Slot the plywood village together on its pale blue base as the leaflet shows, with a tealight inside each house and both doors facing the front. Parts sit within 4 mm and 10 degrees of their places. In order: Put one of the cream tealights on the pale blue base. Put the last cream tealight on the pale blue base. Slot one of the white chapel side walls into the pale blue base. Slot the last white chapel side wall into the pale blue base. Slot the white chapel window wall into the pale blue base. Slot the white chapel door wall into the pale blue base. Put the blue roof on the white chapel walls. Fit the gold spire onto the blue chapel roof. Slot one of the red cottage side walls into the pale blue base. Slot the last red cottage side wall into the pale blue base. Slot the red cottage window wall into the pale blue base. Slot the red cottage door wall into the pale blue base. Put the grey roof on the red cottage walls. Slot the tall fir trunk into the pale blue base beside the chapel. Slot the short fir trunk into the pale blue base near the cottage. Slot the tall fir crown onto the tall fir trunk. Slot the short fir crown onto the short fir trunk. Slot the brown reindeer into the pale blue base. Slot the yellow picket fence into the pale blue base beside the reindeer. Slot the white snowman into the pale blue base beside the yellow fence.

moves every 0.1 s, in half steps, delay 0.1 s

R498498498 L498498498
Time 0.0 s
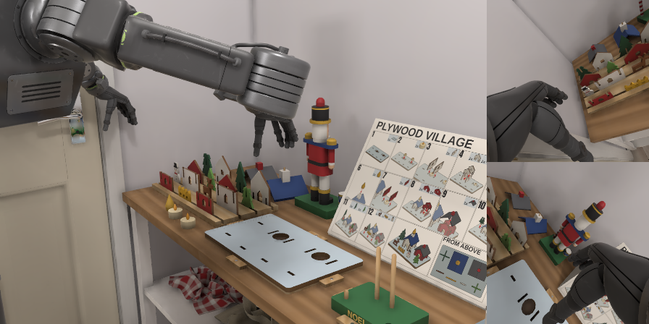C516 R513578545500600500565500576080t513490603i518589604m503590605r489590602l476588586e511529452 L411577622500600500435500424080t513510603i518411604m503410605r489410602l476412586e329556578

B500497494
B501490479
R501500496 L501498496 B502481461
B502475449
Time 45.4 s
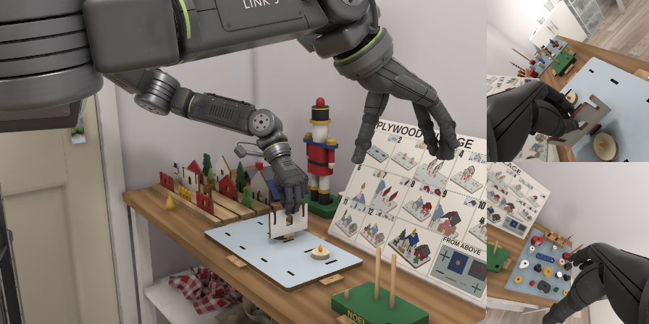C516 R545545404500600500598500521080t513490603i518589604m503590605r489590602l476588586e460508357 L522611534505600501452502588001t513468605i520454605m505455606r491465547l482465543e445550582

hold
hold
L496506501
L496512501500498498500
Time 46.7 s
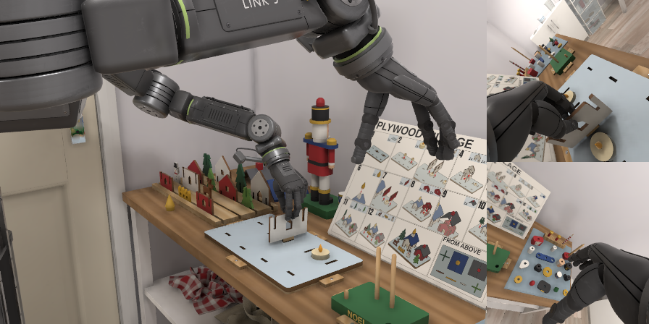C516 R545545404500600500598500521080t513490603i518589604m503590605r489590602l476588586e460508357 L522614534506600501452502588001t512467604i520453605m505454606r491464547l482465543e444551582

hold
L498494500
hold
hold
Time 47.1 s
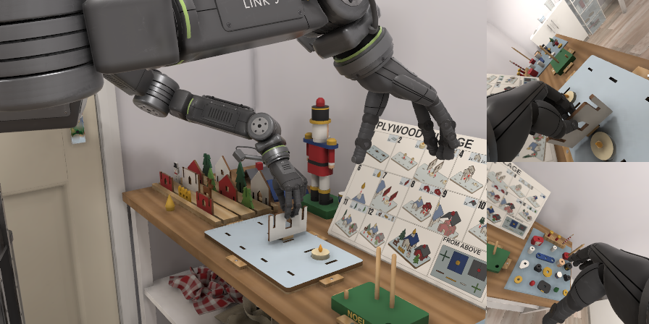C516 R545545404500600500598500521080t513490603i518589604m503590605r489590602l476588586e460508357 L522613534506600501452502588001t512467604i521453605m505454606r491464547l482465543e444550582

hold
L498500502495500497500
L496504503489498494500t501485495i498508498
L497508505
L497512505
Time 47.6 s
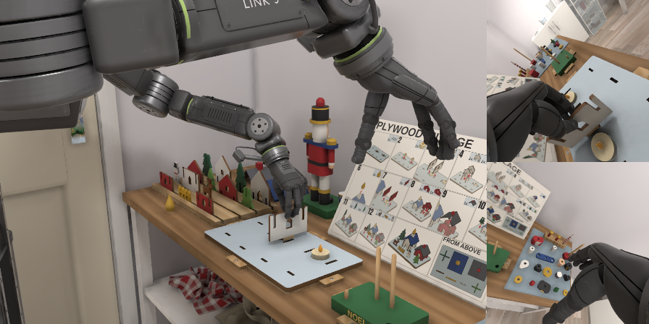C516 R545545404500600500598500521080t513490603i518589604m503590605r489590602l476588586e460508357 L522613534507600499452505587001t512468604i520453605m505454606r491464547l482465543e443551582

L498510502
hold
hold
hold
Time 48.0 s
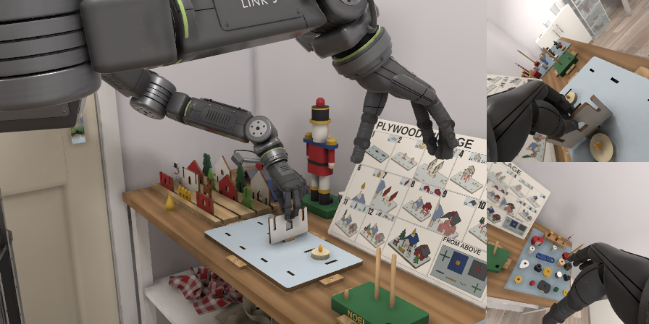C516 R545545404500600500598500521080t513490603i518589604m503590605r489590602l476588586e460508357 L522614534509600496451508587001t512468605i520454606m505454606r491464547l482465543e443552582

L498498502
L498492502
L498490502
hold
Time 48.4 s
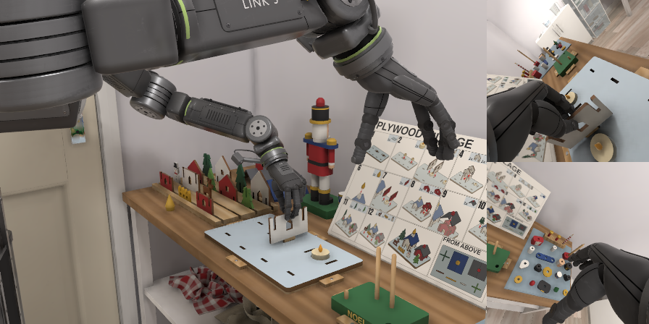C516 R545545404500600500598500521080t513490603i518589604m503590605r489590602l476588586e460508357 L522614534509600496451508587001t512468605i520454606m505454606r491464547l482465543e442552582

hold
hold
hold
hold
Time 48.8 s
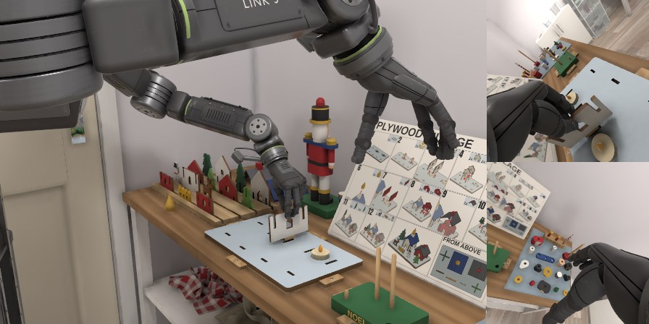C516 R545545404500600500598500521080t513490603i518589604m503590605r489590602l476588586e460508357 L522613534509600496451508587001t512468605i520454606m505454606r491464547l482465543e442551583

L498502502496498503500
L498504502493498507500
L498508500
L498510500497498505500
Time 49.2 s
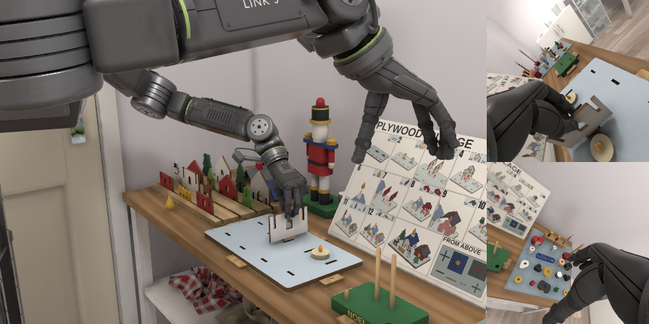C516 R545545404500600500598500521080t513490603i518589604m503590605r489590602l476588586e460508357 L522613534506600494450508586001t512468605i520454606m505454606r491464547l482465543e443552582

L498508500
hold
hold
hold
Lt502479491i497510495m499510495
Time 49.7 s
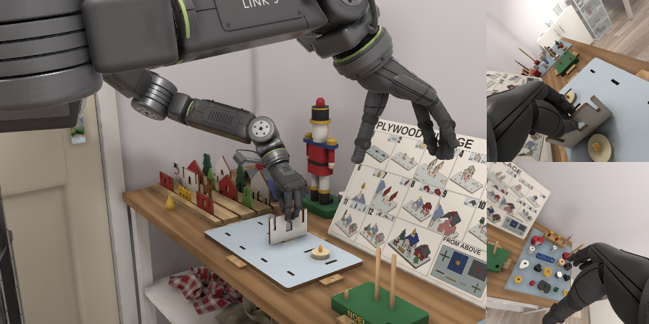C516 R545545404500600500598500521080t513490603i518589604m503590605r489590602l476588586e460508357 L522615534505600493449508586001t512468605i520454606m505454606r491464547l482465543e443552581

Lt503478490i497511495
L498504500m500511495
L498508500i498511495m500511494
L498512500
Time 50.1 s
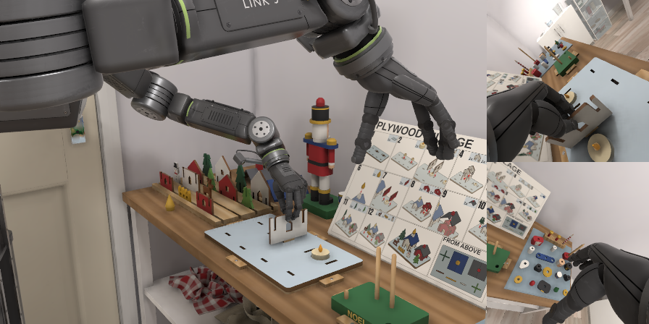C516 R545545404500600500598500521080t513490603i518589604m503590605r489590602l476588586e460508357 L522615534505600493449508586000t513467604i519454606m506454606r491464547l482465543e443552581

L496512501
L496510503
hold
hold
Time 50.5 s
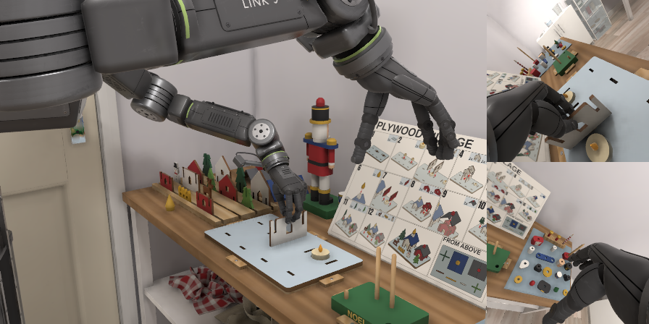C516 R545545404500600500598500521080t513490603i518589604m503590605r489590602l476588586e460508357 L522616534505600493450509586000t512467604i519454605m503455605r491464547l482465543e443553581

hold
L498504502t501489496i499506498m501506498
L498502502t499500500i500500501m500501500
L498500500t500501500i500499500m500499500
L498498500t500501500i500498500m499498500
L498486500t500501499i500498499m499498499
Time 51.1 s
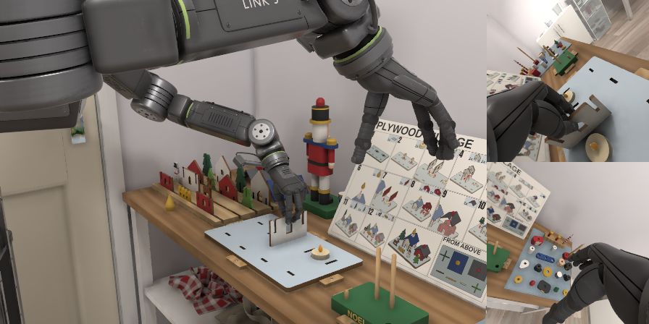C516 R545545404500600500598500521080t513490603i518589604m503590605r489590602l476588586e460508357 L522616534505600493450508586004t512469605i519453606m502453606r491464547l482465543e443553581

L498472502t500502500i500497500m499497500
L496460501t501508500i500493500m501492500r500500502l500500502
L496458501r500501503l500501503
L498468500t501505500i501495500m502495500r500502506l500502505
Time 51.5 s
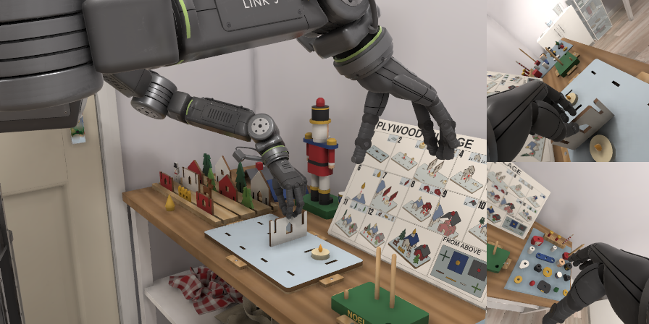C516 R545545404500600500598500521080t513490603i518589604m503590605r489590602l476588586e460508357 L522611534505600493450508586016t512475605i519446606m502446606r491465548l482465544e443551583

Lm502498500r500501503
Ll500500503
Lm502500500r500500502l501500501
Ll501500501
Ll500500501
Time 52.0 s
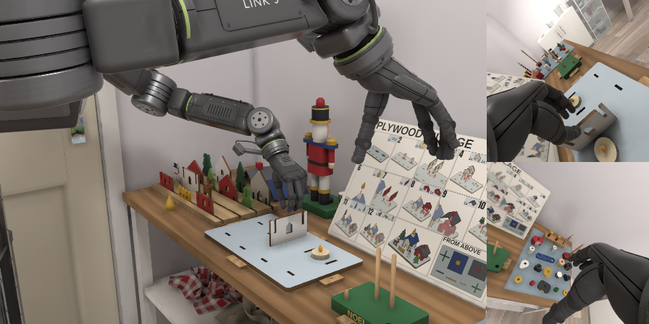C516 R545545404500600500598500521080t513490603i518589604m503590605r489590602l476588586e460508357 L522609534505600493449508586020t513477605i520444606m505445606r492466552l482467548e443550583

L491494509502496500500r500500502l500500501
L480484527504488499500l500500501
L465482550508476499500
L450486570510466498500r500500501
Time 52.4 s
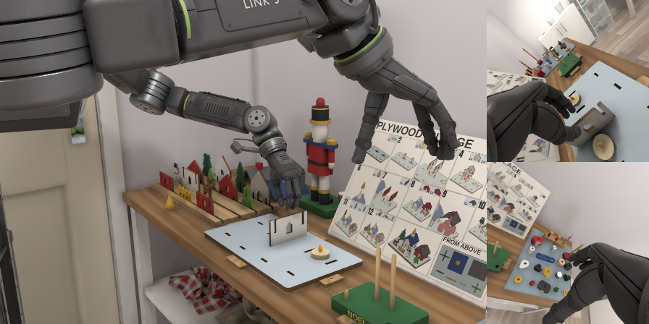C516 R545545404500600500598500521080t513490603i518589604m503590605r489590602l476588586e460508357 L520607537506600496444507583020t513477605i520444606m505445606r492466555l482467550e439549587

L440492586514460498500
L435496593514456496500
L436498595514454496500
L436498595514454498500
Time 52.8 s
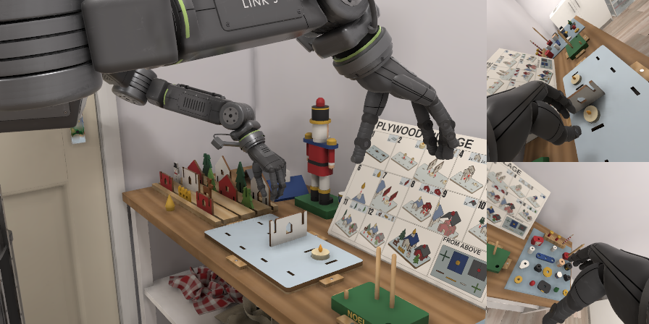C516 R545545404500600500598500521080t513490603i518589604m503590605r489590602l476588586e460508357 L511607550507600504428502570020t513477605i520444606m506445606r492466555l482467550e429545594

L435500593516456498500
L436500595516456498500
L436500595516454498500
L436498595516454498500
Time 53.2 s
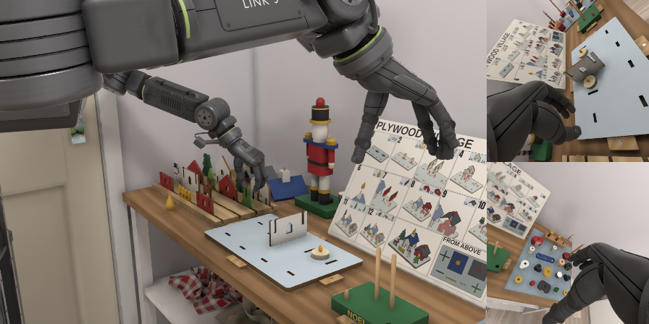C516 R545545404500600500598500521080t513490603i518589604m503590605r489590602l476588586e460508357 L500607566506599514413498549020t513477605i520444606m506445606r492466555l482467550e415539600

L436498595516454498500
L436500595516454498500
L436500595516454498500
L437500594516454498500
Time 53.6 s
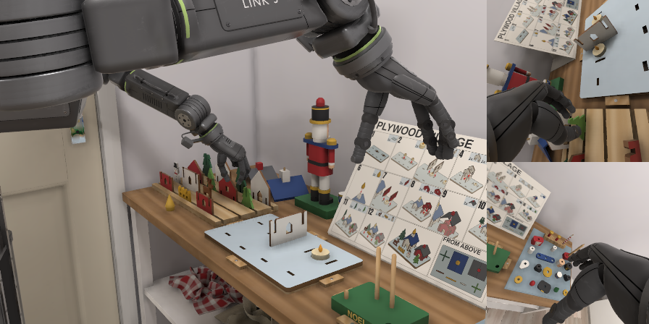C516 R545545404500600500598500521080t513490603i518589604m503590605r489590602l476588586e460508357 L488607585501597525402496520020t513477605i520444606m506445606r492466555l482467550e403529604

L437500594516454498500
L437500594516454498500
L436500595516454498500
L436498595516454498500
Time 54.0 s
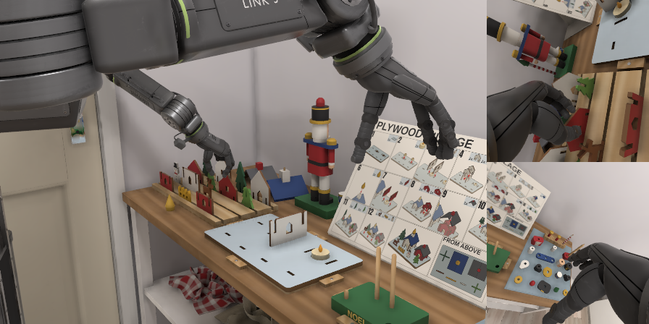C516 R545545404500600500598500521080t513490603i518589604m503590605r489590602l476588586e460508357 L479607599496595532400496497020t513477605i520444606m506445606r492466555l482467550e399523606

L436498595516454498500
L437500594516454498500
L439500594516454498500
L441500590516454498500
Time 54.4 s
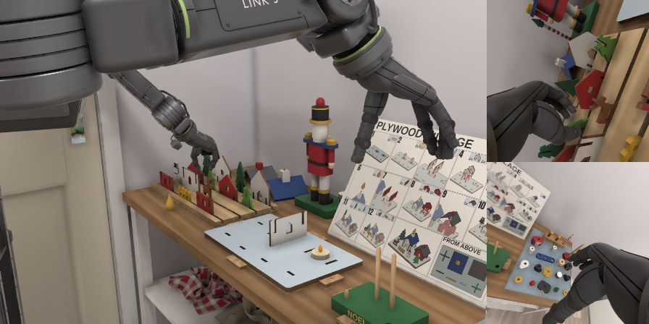C516 R545545405500600500598500521080t513490603i518589604m503590605r489590602l476588586e460508357 L467607617486591539405500468020t513477605i520444606m506445606r492466555l482467550e397515607

L446508581514458498500
L454520568512468498500
L467526548508478501500
L480518527
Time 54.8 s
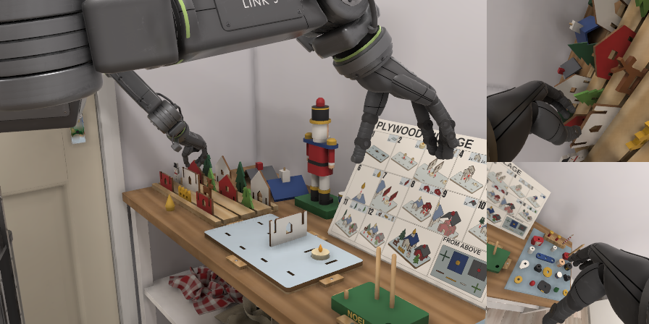C516 R545545405500600500598500521080t513490603i518589604m503590605r489590602l476588586e460508357 L459609628480589541413503450020t513477605i520444606m506445606r492466555l482467550e396514607

hold
L496502503
hold
hold
hold
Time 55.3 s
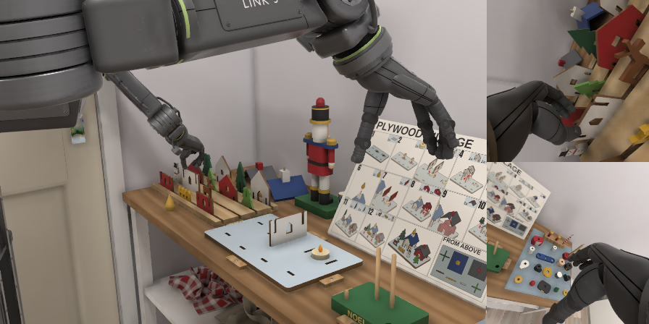C516 R545545405500600500598500521080t513490603i518589604m503590605r489590602l476588586e460508357 L458611630478588541415503447020t513477605i520444606m506445606r492466555l482467550e396517606

hold
L500510498500500498500
L499522496
L499528496
L497528496
L498518498e506516497
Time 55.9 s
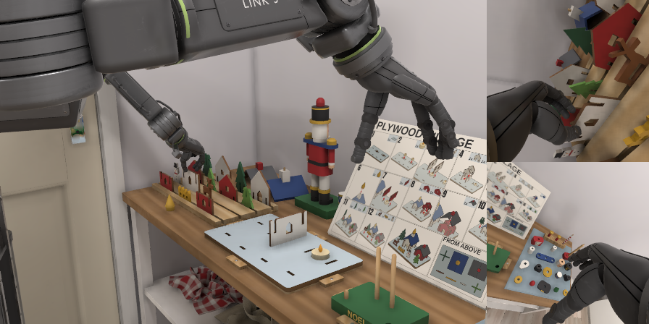C516 R545545405500600500598500521080t513490603i518589604m503590605r489590602l476588586e460508357 L458614630478588541415504447020t513477605i520444606m506445606r492466555l482467550e396521606

hold
hold
hold
hold
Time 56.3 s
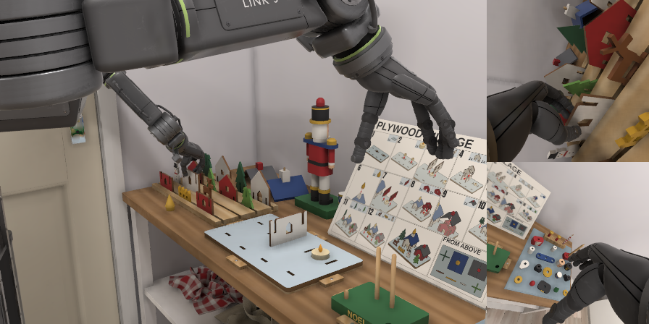C516 R545545405500600500598500521080t513490603i518589604m503590605r489590602l476588586e460508357 L458616630478588541415504447020t513477605i520444606m506445606r492466555l482467550e396522606

hold
Lt500495500i500506500m500506500
hold
Lt500495500i500507500m500506500
Lt500495500i500507499m500507499
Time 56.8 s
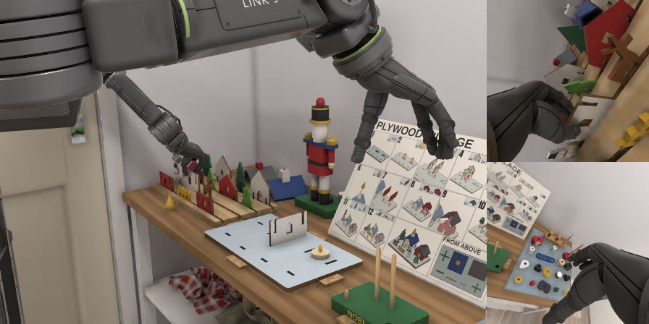C516 R545545405500600500598500521080t513490603i518589604m503590605r489590602l476588586e460508357 L458616630478588541415504447013t513474605i520448606m506449606r492466555l482467550e396522606

Lt500495500i500507499m500506499
Lt500495500i500506500m500506500
Lt500497499i500501500m500501499
Lt501491497i499503498m499503498r500500499l500500499
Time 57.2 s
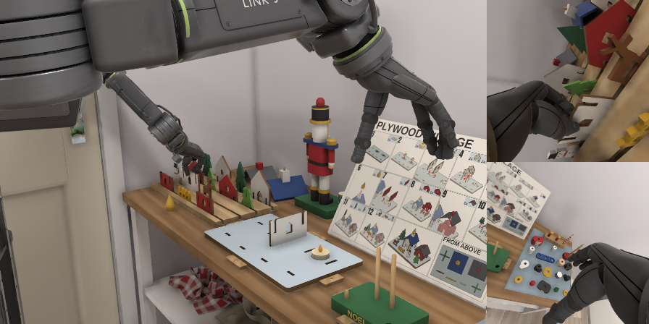C516 R545545405500600500598500521080t513490603i518589604m503590605r489590602l476588586e460508357 L458616630478588541415504447003t513471605i520454606m506455606r492466555l482467550e396521606

Lt501486494i498506496m499505496r500500497l501500498
Lt502484494i498506496m499507496
L498494500i498508496m499508496l501500498
L498486500i498508497r500500498l501500498
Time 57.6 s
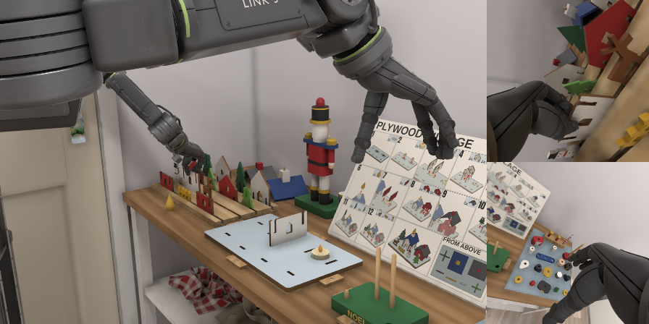C516 R545545405500600500598500521080t513490603i518589604m503590605r489590602l476588586e460508357 L458616630478588541415504447001t513468604i520454605m505454605r492466553l482467548e396522606

L500478500r500500498
L500472498r500500498l500500498
L498466498
L498460500t501485495r500500498l500500498
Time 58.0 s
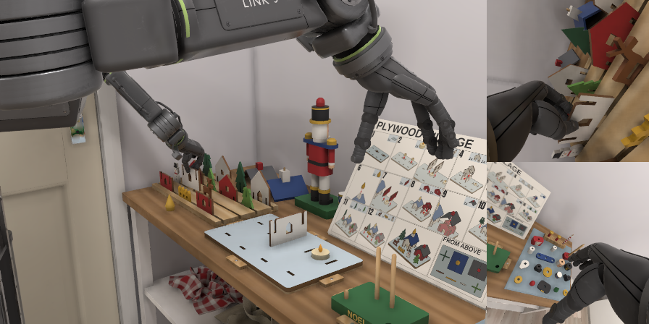C516 R545545405500600500598500521080t513490603i518589604m503590605r489590602l476588586e460508357 L458613630478588541415504447001t513468604i520454605m504455605r492466551l483467546e396519606

L498466500
hold
L498490498r500499498l500499499
hold
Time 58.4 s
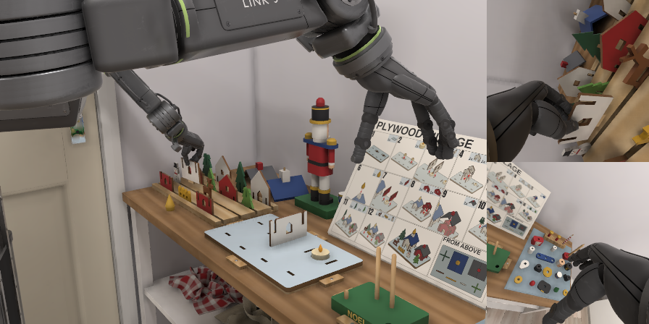C516 R545545405500600500598500521080t513490603i518589604m503590605r489590602l476588586e460508357 L458608630478588541415504447001t513468604i520454605m504455605r492466549l482467544e396513607

hold
hold
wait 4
L500470498
L500440498
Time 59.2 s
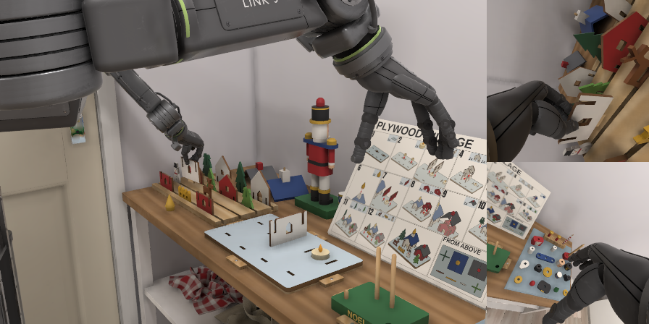C516 R545545405500600500598500521080t513490603i518589604m503590605r489590602l476588586e460508357 L458607630478588541415504447001t513468604i520454605m504455605r492465548l482466544e396513607

L498422498
L498426498
L498448498
hold
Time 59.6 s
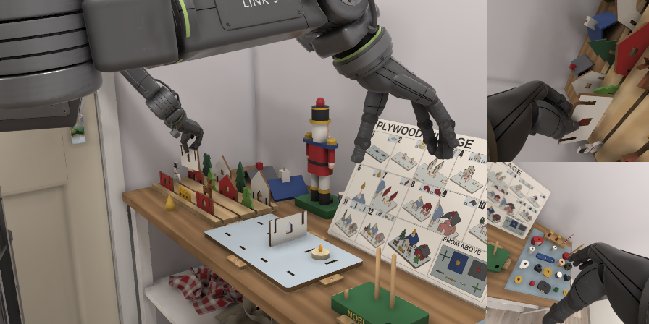C516 R545545405500600500598500521080t513490603i518589604m503590605r489590602l476588586e460508357 L458596630479588541415504448001t513468604i520454605m504455605r492466548l482466544e397501607

hold
hold
hold
Lt500486494i498509496m501507497r499499499l500499499
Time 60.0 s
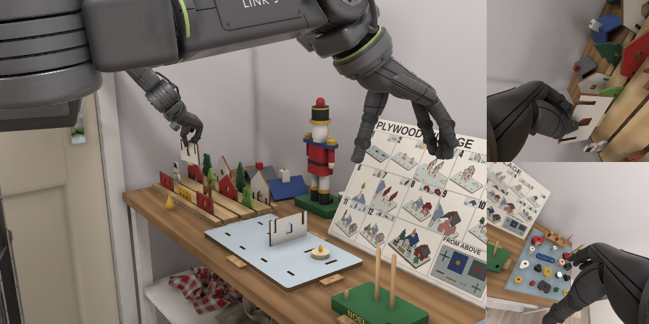C516 R545545405500600500598500521080t513490603i518589604m503590605r489590602l476588586e460508357 L458594630478588541415504447001t513468604i520454605m504455605r492465548l482466544e397499607

L495496497498496502500
L494492489491492505500
L494484477481486511500
L492478461470482515500
